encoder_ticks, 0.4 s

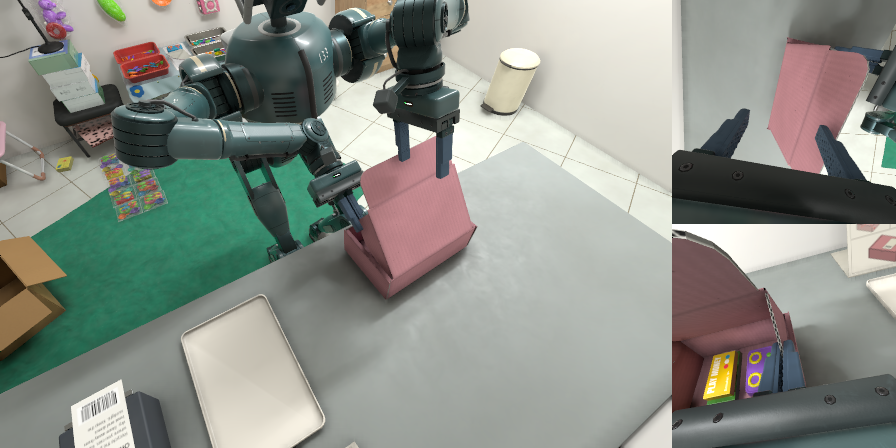R joints 118 31 -118 131 -143 81 114, 495 -106 125, 88 -3 -47, -4 -100 -2, 2. L joints 121 4 -92 61 -77 96 -33, 535 -11 273, 30 -1 -95, -95 1 -30, 80. Torso joints 248. Base. Camera 807 -372 661, -51 34 -79, 57 82 -2
3387,2405,705,3535,426,2974,3346,2,3428,2096,1007,2746,1168,3137,1672,80,248,0,0,2048

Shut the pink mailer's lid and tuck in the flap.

3385,2407,705,3537,420,2975,3351,0,3425,2118,1007,2808,1167,3126,1711,80,248,0,0,2048
